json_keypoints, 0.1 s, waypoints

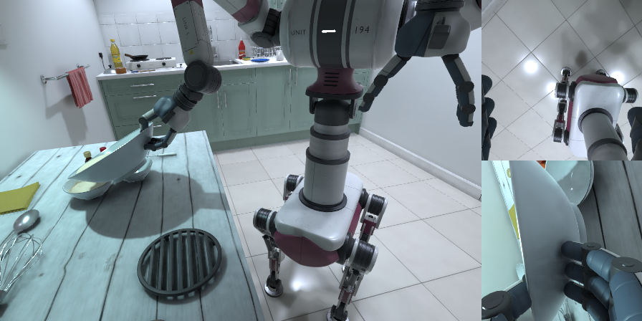R 542 -369 951, 34 -65 -68, -32 60 -73, 4, tips 0 -11 144, 23 9 146, 0 10 146, -23 8 146. L 427 222 1074, 0 0 -100, 0 -100 0, 126, tips 0 76 145, 23 -74 147, 0 -74 147, -23 -74 147. Camera 959 205 1210, -74 -49 -45, -53 85 -5
{"right": {"points": [500.6, -290.9, 1032.1, 545.5, -375.9, 959.4, 537.8, -361.7, 941.8], "thumb": [0.0, -11.3, 144.3], "index": [23.0, 8.8, 145.8], "middle": [0.0, 10.4, 146.5], "ring": [-23.0, 7.8, 145.8]}, "left": {"points": [427.4, 222.0, 1194.2, 427.5, 149.0, 1074.1, 427.3, 295.1, 1074.2], "thumb": [0.0, 75.7, 144.9], "index": [23.0, -74.1, 146.5], "middle": [0.0, -74.1, 146.5], "ring": [-23.0, -74.1, 146.5]}}

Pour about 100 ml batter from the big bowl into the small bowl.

{"right": {"points": [497.5, -285.5, 1032.0, 543.6, -373.1, 963.5, 537.5, -362.0, 948.0], "thumb": [0.0, 11.8, 130.9], "index": [23.0, -5.8, 139.9], "middle": [0.0, -6.0, 139.4], "ring": [-23.0, -6.5, 139.7]}, "left": {"points": [426.3, 223.0, 1194.3, 426.6, 149.9, 1074.3, 426.3, 296.0, 1074.2]}}
